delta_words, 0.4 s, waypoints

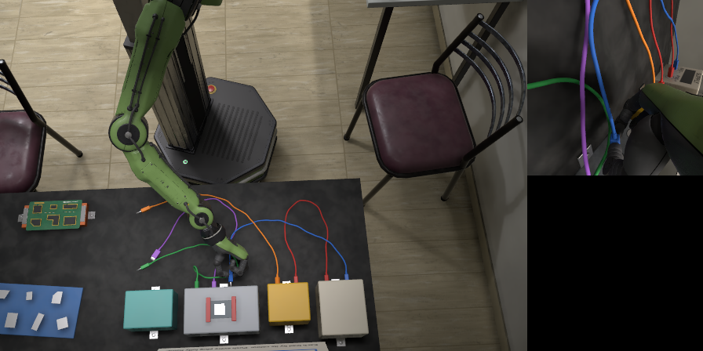R -120 1437 264, -12 57 -82, 95 30 7, 0, tips 18 36 106, 21 57 109, 6 45 63, -10 43 56. Base. Camera 1471, -2 93 37, 100 2 0

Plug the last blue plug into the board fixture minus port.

R right 2 near 4 tipaway 1 tipright 2 close 1t500510495i500490494m500500500r500499500 B499500500
